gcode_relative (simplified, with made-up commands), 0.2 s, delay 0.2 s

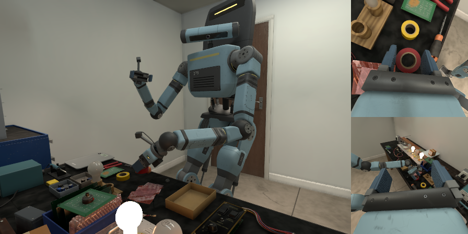R 547 -59 473, 25 97 -7, 95 -23 20, 94. L 706 219 74, 43 -63 -64, -83 -56 0, 57. Camera 1035 969 379, -56 -82 -13, -82 57 -3

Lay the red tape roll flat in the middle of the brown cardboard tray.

T2 G91 G1 X-10.8 Y44.5 Z0.9 A0.1 B0.1 C6.9 S50.5
